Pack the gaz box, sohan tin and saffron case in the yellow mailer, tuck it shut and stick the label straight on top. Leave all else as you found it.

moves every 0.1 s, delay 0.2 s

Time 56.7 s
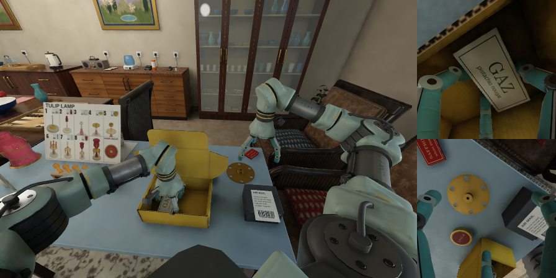C535 R550602368500600500492500400140t500422646i568539646m432539646e605561327 L467638335500600500400500509060t500552647i526483645m474483645e423570280 E463534

Lt500484498i499510498m500509499
L500499498t500493499i500504499m500504499
L500498498t500501500i501500500m499500500
L500496498t500502500i502499500m498499500
L500488499t500502500i503499500m497499500
L500477499t500503500i504498500m496498500
L500462499t500505500i512494501m488494501
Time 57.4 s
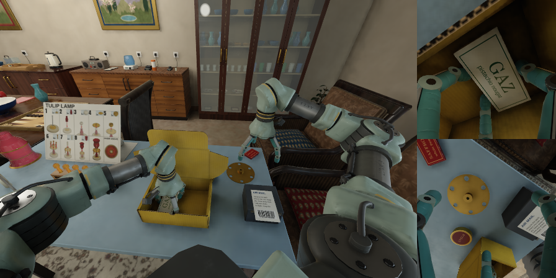C535 R550602368500600500492500400140t500422646i568539646m432539646e605561327 L467637335500600500400500509063t500554647i527482645m473482645e423570280 E463534

R499501499 L499450498t500503500i514493501m486493501
R494502499 L494443496501500499500t500499500
R486504500 L486444494502500498500t500496500i506498500m494498500
R476506502 L466457487505502496500t500494500i503499500m497499500
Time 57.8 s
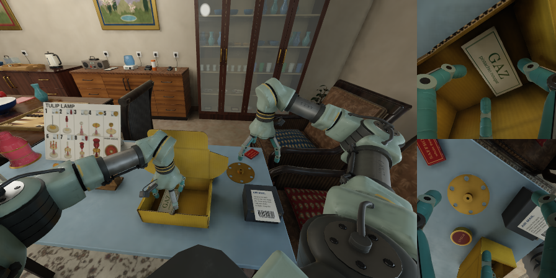C535 R550602368500600500492500400140t500422646i568539646m432539646e604561328 L467624335500600500400500509084t500559647i539476647m461476646e422559280 E463534

R468508504 L447472480507503494500t500494500
R463509505 L432484475509504492500
R460509505 L427489473510505491500
R461509504 L427490473510505490500
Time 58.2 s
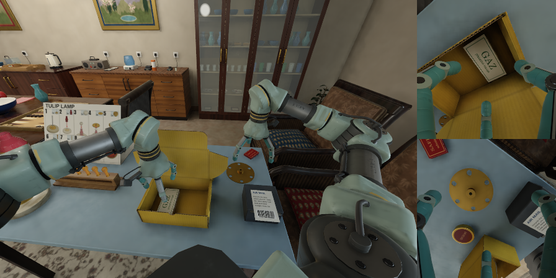C535 R543604369500600500492500400140t500422646i568539646m432539646e600563331 L458611332503600505401503511085t500553647i543475647m457475646e411553275 E463534

R462510504 L428490473510505490500
R463510504 L428490473510505491500
R463510504 L427490473510505491500
R464510502501501500500 L426490472510505491500
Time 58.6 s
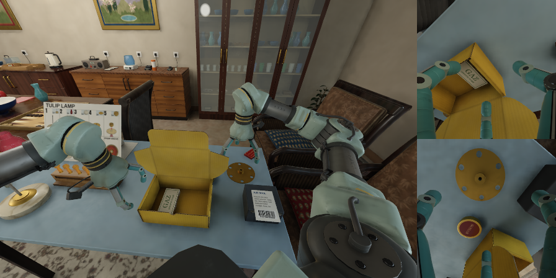C535 R529607371500600500492500400140t500422646i568539646m432539646e588566340 L432607323517597517403514518085t500551647i543475647m457475646e383557251 E463534

R465511501 L426490473510505491500
R466512499 L426490473510504491500
R468512498 L427491473510504491500
R470512497 L427491473510504491500
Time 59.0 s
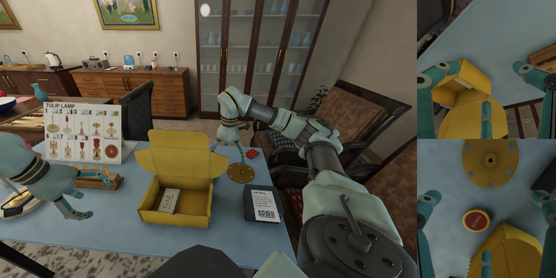C535 R518610373501600500491500400140t500422646i568539646m432539646e579569345 L408603315528592527406521526085t500551647i543475647m457475646e371560230 E463534

R471513496 L427490473510505491500
R471513496 L427490473510505491500
R472513495 L429490474510505491500
R477511496 L440492477509504493500
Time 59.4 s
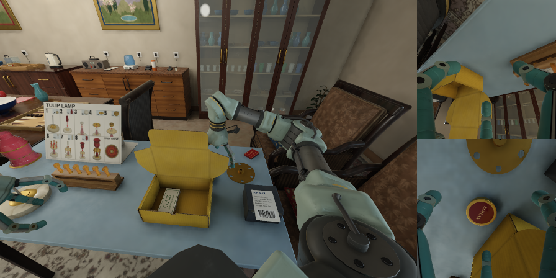C535 R509614372501600500491500400140t500422646i568539646m432539646e572572347 L387600308538586534409527532085t500551647i543475647m457475646e368562218 E463534

R482509497 L454494482507503494500
R490506498 L473497489505502497500
L488499495
L497500498
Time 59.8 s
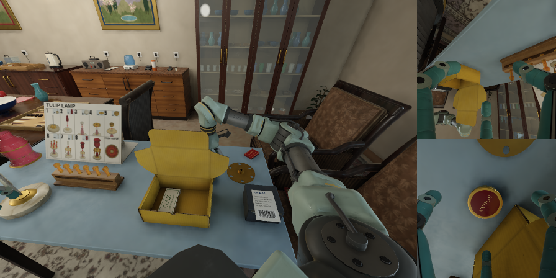C535 R500618371501600500491500400140t500422646i568539646m432539646e565575349 L365596300548577541414532540085t500551647i543475647m457475646e367562212 E463534

hold
hold
hold
hold
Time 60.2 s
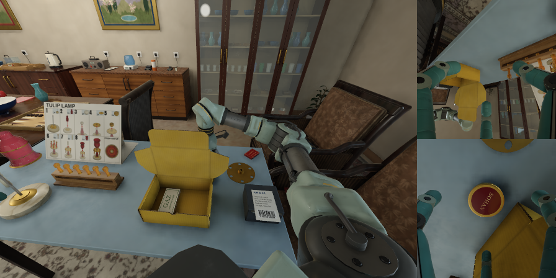C535 R499618371500600500491500400140t500422646i568539646m432539646e564575349 L363596299549577542415532541085t500551647i543475647m457475646e366562212 E463534

hold
R502501498 L502501500
R503501497 L503501500
hold
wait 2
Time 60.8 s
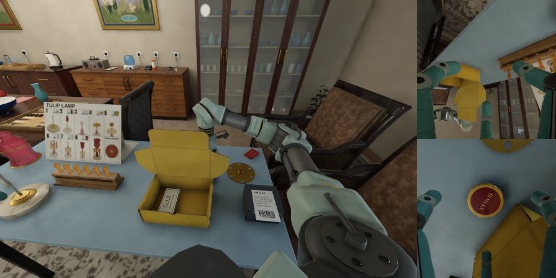C535 R500618371500600500491500400140t500422646i568539646m432539646e565575349 L363596300549577542415532541085t500551647i543475647m457475646e366562212 E463534

hold
Re500493501
Re500486502
Re502480502
Re501479502
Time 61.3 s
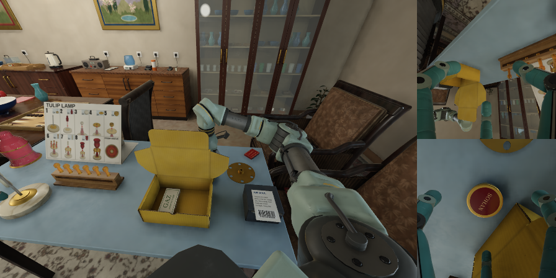C535 R500618371500600500491500400140t500422646i568539646m432539646e565575349 L363596300549577542415532541085t500551647i543475647m457475646e367562212 E463534

Re500478502
Re499476502
Re499475502
Re500478501
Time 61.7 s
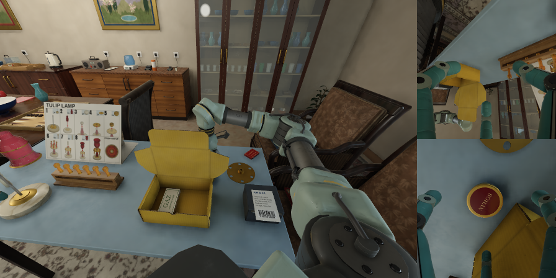C535 R500618371501600500491500400140t500422646i568539646m432539646e566568349 L363596300549577542415532541085t500551647i543475647m457475646e366562212 E463534

R501500499500500501500
hold
hold
hold
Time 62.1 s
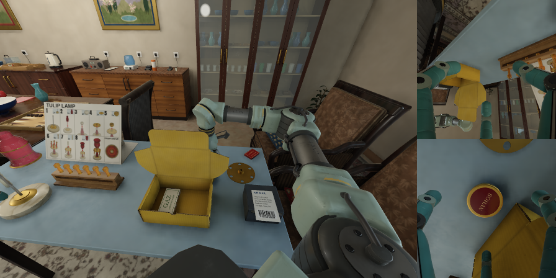C535 R500618371500600500491500400140t500422646i568539646m432539646e567562349 L363596300549577542415532541085t500551647i543475647m457475646e367562212 E463534

hold
R500507500t500509500i494496500m506496500
R499515500t500514500i489494500m511494500
R499527501i490494500m510494500
R499535501t500507500i490494500m510494500
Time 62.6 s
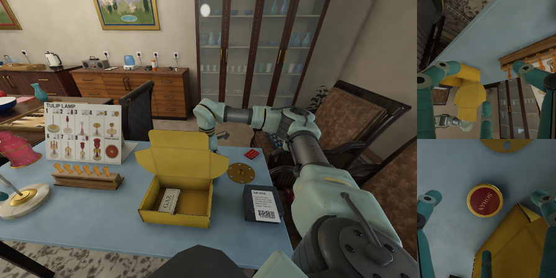C535 R500619371500600500491500400136t500424647i566538647m434538647e567562349 L363596300549577542415532541085t500551647i543475647m457475646e366562212 E463534

R500537501i489494500m511494500
R500534500500500500500t500504500i489494500m511494500
R500529500t500505500i490494500m510494500
R500525499t500508500i490494500m510494500
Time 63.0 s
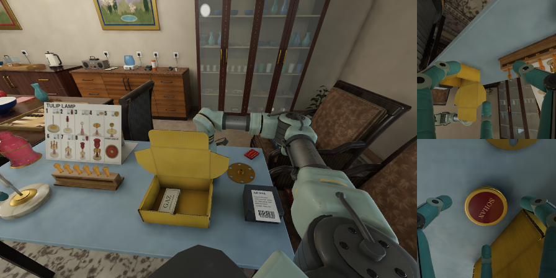C535 R499629371500600500491500400106t500437647i552530647m448530647e567567349 L363596300549577542415532541085t500551647i543475647m457475646e366562212 E463534

R500520499500500500500t500509500i491495500m509495500
R501515499t500509500i496497500m504497500
R501510500t500509500i501500500m500501500
Rt500498500i497498500m503498500
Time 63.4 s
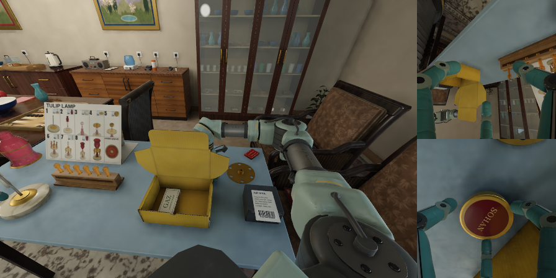C535 R499638371500600500491500400081t500447647i540523647m460523647e566572349 L363596300549577542415532541085t500551647i543475647m457475646e366562212 E463534

Rt500503500i488494498m512493498
Rt500508499i481490496m519489496
Rt500511499i481490496m519490496
Ri481491496m519492496
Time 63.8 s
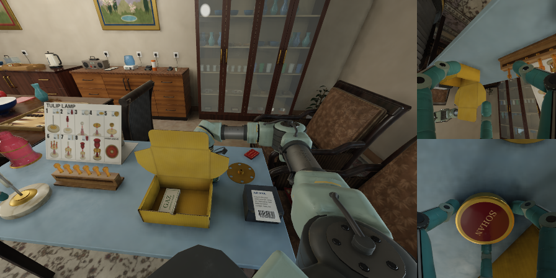C535 R499640371500600500491500400079t500448647i540522646m460522646e566572349 L363596300549577542415532541085t500551647i543475647m457475646e366562212 E463534

Rt500511499
hold
Ri481492496
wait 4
R500489499
R500476499
R500457499
R501444499
R503434499
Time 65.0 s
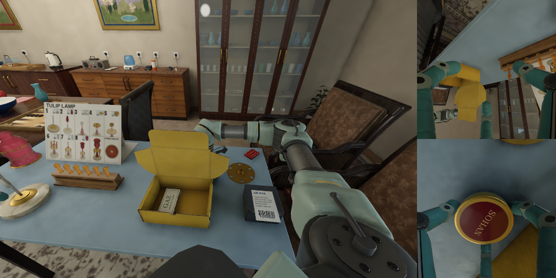C535 R499635371500600500491500400078t500449647i539522646m461521646e566569349 L363596300549577542415532541085t500551647i543475647m457475646e366562212 E463534

R508432499
R520434500500501500500m520493496
R534438501500502500500
R546441502500503500500
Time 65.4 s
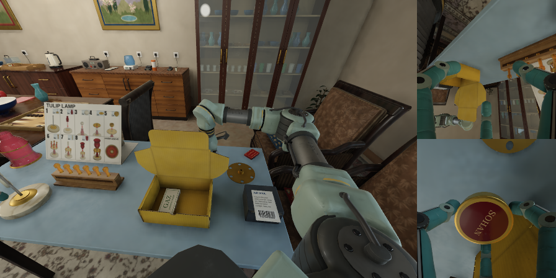C535 R500617371500600500491500400078t500449647i539522646m461521646e567561349 L363596300549577542415532541085t500551647i543475647m457475646e367562212 E463534

R552444501499504500500
R554446497499504500500
R552448491500505499500
R544454473500505499500
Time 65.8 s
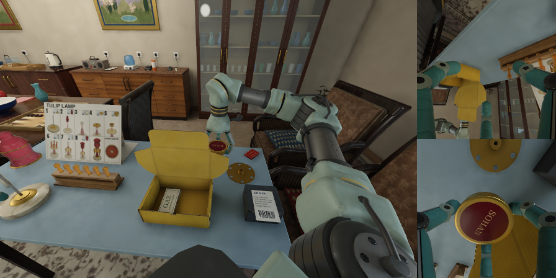C535 R515594372500600500488500401078t500449647i539522646m461522646e580549344 L363596300549577542415532541085t500551647i543475647m457475646e366562212 E463534

R532463454500505499500
R517477437500505499500
R505489427500504499500
R495499423499504499500
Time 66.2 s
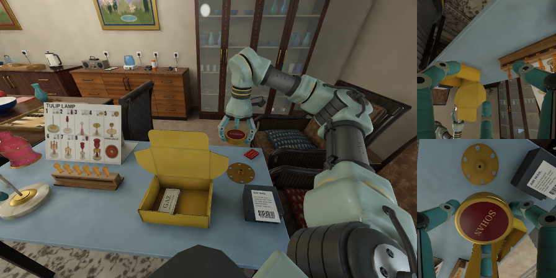C535 R529579363500600500482500402078t500449647i539522646m461522646e591545337 L363596300549577542415532541085t500551647i543475647m457475646e366562212 E463534

R488505424499504500500
R477517433499505500500e482500511
R466528446499505500500i480493496m520493496
R454540466499505500500
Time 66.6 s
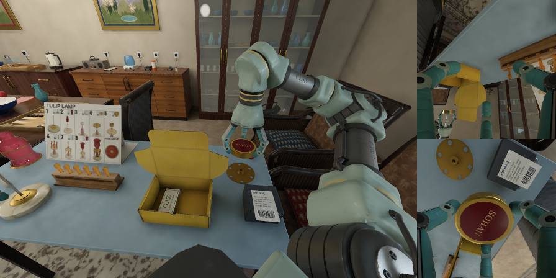C535 R527578339500600501477501403078t500449647i539522646m461522646e592546337 L363596300549577542415532541085t500551647i543475647m457475646e366562213 E463534

R447548485499505500500
R443553499499504501500
R443554505499504501500
R443554508499504501500
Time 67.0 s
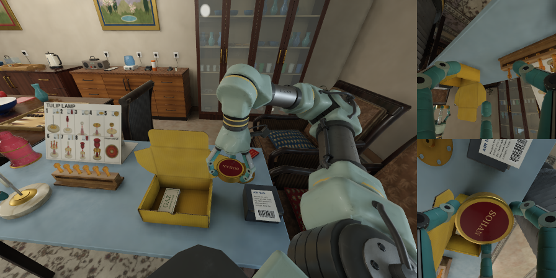C535 R513590329501600500472501404078t500449647i539522646m461522646e577549346 L363596300549577542415532541085t500551647i543475647m457475646e366562213 E463534

R444553508500504501500
R451547507
R461537505501502501500
R477523503
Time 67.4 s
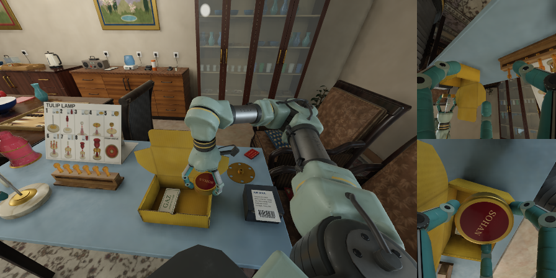C535 R495607331501600499467500405078t500449647i539522646m461522646e560558351 L363596300549577542415532541085t500551647i543475647m457475646e366562212 E463534

R489512501
R497504500500501501500
hold
hold
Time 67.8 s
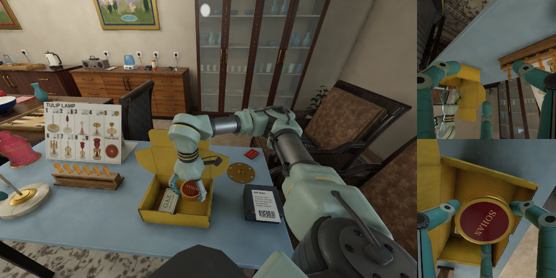C535 R487615333501600500466500406078t500449647i539522646m461522646e554562352 L363596300549577542415532541085t500551647i543475647m457475646e367562212 E463534

hold
R501508499
R501517499
R501529498
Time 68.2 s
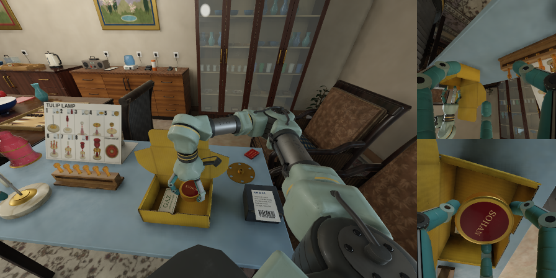C535 R487615333500600500465500406078t500449647i539522646m461522646e554562352 L363596300549577542415532541085t500551647i543475647m457475646e367562212 E463534

R500538499
R500544499
R501544499
R501538499
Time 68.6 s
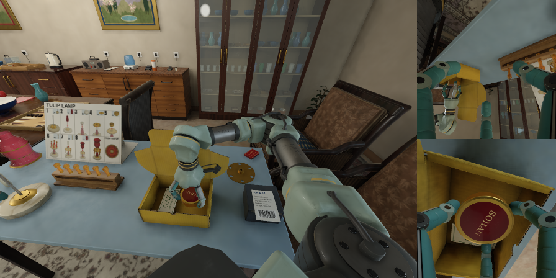C535 R487624333500600500465500406078t500449647i539522646m461522646e554567352 L363596300549577542415532541085t500551647i543475647m457475646e367562212 E463534

R501529499
R501520499
R501512500
R501507499
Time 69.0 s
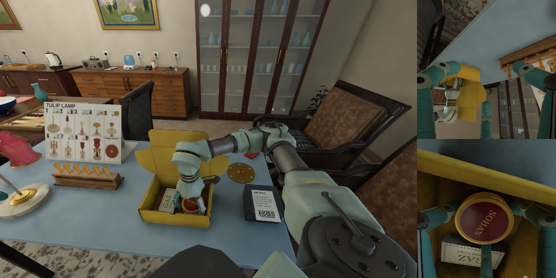C535 R487636332500600500466500406078t500449647i539522646m461522646e554574351 L363596300549577542415532541085t500551647i543475647m457475646e367562212 E463534

hold
Rt500509499i480493496m521494496
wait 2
Rt500505500i490496499m510496499
R500499500t500499500i499500500m500499500
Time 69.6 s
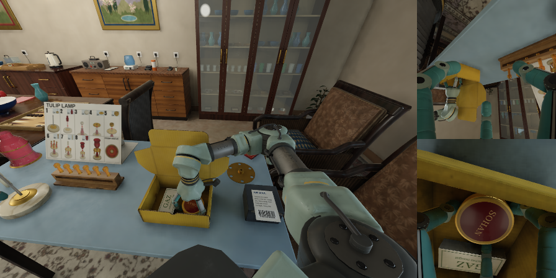C535 R487639332500600500466500406079t500449647i540523647m461523647e554576351 L363596300549577542415532541085t500551647i543475647m457475646e367562212 E463534

Rt500498500i501501500m499500500
R500497500t500497500i502501500m498501500
R501491499t500497500i503502500m497502500
R501482499t500495500i507504500m493505500
R501470499t500499500m494504500
R501460499i504502500
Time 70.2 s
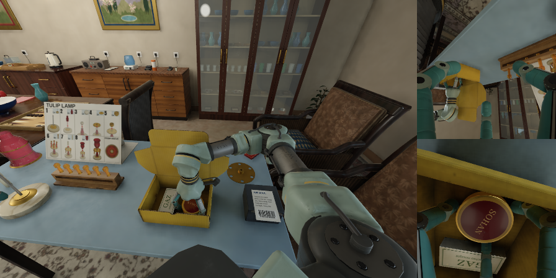C535 R487637333500600500466500406086t500445647i543524647m457524647e554575351 L363596300549577542415532541085t500551647i543475647m457475646e367562212 E463534

R501454499i501501500
R501453499t500501500e497467503 Le502499504
R501459499
R501468500
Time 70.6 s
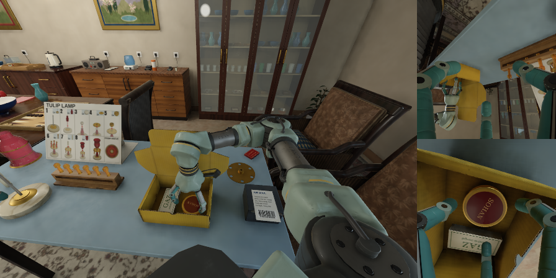C535 R487624332500600500465500406094t500445647i547527647m453527647e554566352 L363596300549577542415532541085t500551647i543475647m457475646e367562212 E463534

R501482499
hold
R501498499
hold
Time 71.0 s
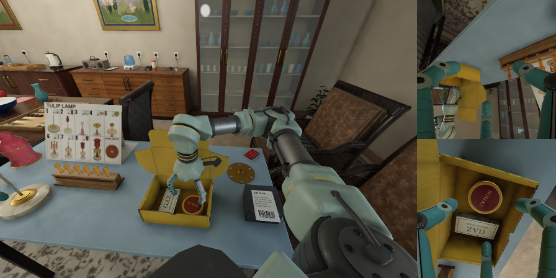C535 R487614333500600500466500406094t500445647i547527647m452527647e554561352 L363597300549577542415532541085t500551647i543475647m457475646e367562213 E463534

hold
hold
R509492497t500491500i508504500m492505500
R519483495t500483500i515509500m485509500
R534469491t500483500i516509500m484509500
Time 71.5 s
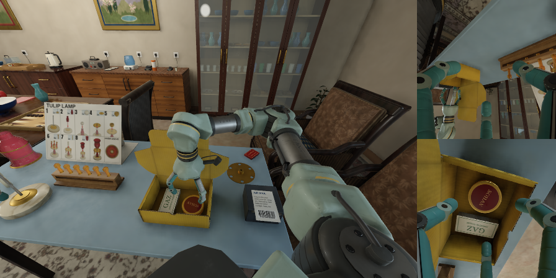C535 R487613332500600500466500406095t500445647i548528647m452528647e554561352 L363596300549577542415532541085t500551647i543475647m457475646e367562213 E463534

R545459488t500489499
R552453486
R555452487500499500500t500498500
R560459491500496499500
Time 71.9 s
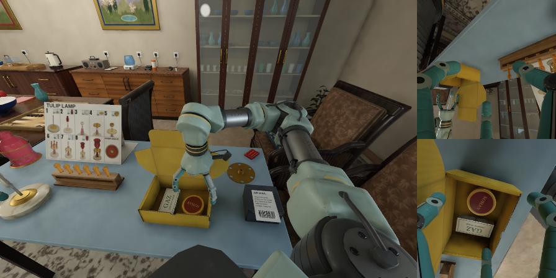C535 R498603330500600500465500406133t500426646i564537647m435537647e566554349 L363596300549577542415532541085t500551647i543475647m457475646e367562212 E463534

R565467497500493499500
R569481506499489499500
R570494515499485499500
R568508525499482499500
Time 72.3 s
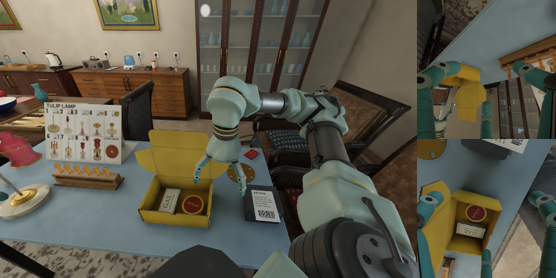C535 R517589328500600500470500405134t500425647i565537647m435537647e587549341 L363596300549577542415532541085t500551647i543475647m457475646e367562213 E463534

R563517533500480500500
R555522543500478500500
R546525551501477499500 L500501499
R536526559501478499500
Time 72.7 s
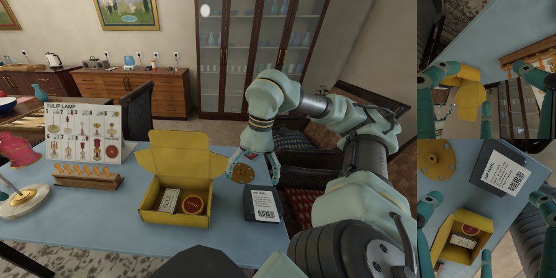C535 R539591336499600499490499401134t500425647i565537647m435537647e607556326 L363596300549577542415532541085t500551647i543475647m457475646e366562213 E463534

R528527564501478499500
R522527568501479499500
R518527569502479499500
R516526570502479499500
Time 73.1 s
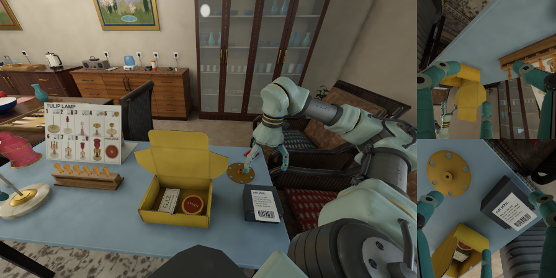C535 R551599356499600498515499401134t500425647i565537647m435537647e610559323 L363596300549577542415532541085t500551647i543475647m457475646e366562213 E463534

R516526570502479499500
R515526570501479500500
R515527569501479500500
R515527569502479500500e459497531
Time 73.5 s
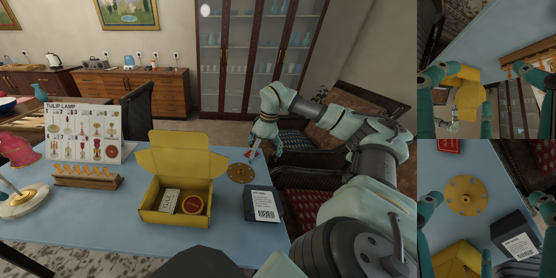C535 R557607379500600499539499408134t500425647i565537647m435537647e603559329 L363596300549577542415532541085t500551647i543475647m457475646e366562213 E463534

R515526567502479499500
R513521559502482499500
R509516546502486499500
R505510528
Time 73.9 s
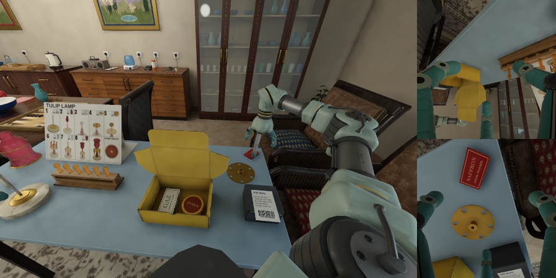C535 R561615399500600498557499418134t500425647i565537647m435537647e594558337 L363596300549577542414532541085t500551647i543475647m457475646e366562213 E463534

hold
hold
R499501500501499500500
hold
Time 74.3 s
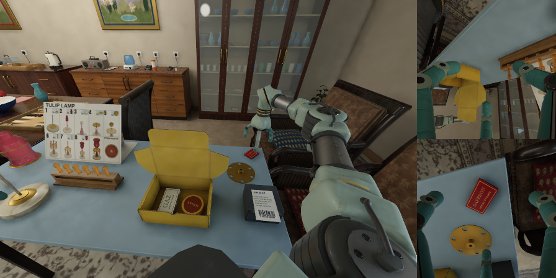C535 R564619411500600499566499425134t500425647i565537647m435537647e583558343 L363596300549577542415532541085t500551647i543475647m457475646e366562212 E463534

hold
R499500498
hold
hold
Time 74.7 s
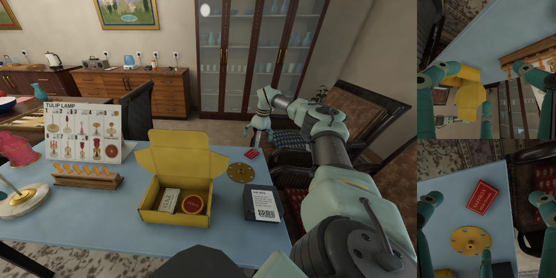C535 R564619411500600500567500426134t500425647i565537647m435537647e583558343 L363596300549577542415532541085t500551647i543475647m457475646e366562212 E463534

hold
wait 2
R499500499
hold
hold
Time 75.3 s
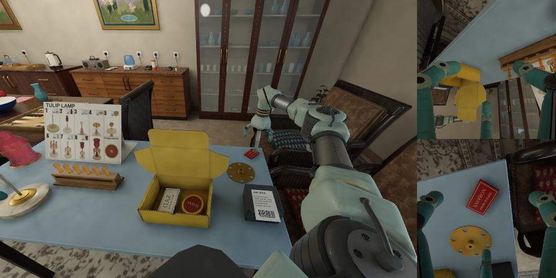C535 R564619411500600500567500426134t500425647i565537647m435537647e583558343 L363596300549577542415532541085t500551647i543475647m457475646e366562212 E463534

hold
R500507498t500505500i497499500m503499500
R500515497t500513500i491495500m510495500
R500527496t500512500i491495500
R499534496t500508500i491495500m509495500
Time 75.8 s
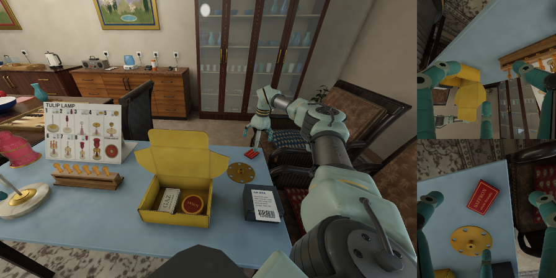C535 R564619411500600500567500426132t500426647i564537647m436537647e583558343 L363596300549577542415532541085t500551647i543475647m457475646e366562212 E463534

R499536497t500504500i491495500m509494500
R499533498t500503500i491495500m509494500
R500529498t500505500i491495500m509494500
R500525498t500507500i491495500m510495500
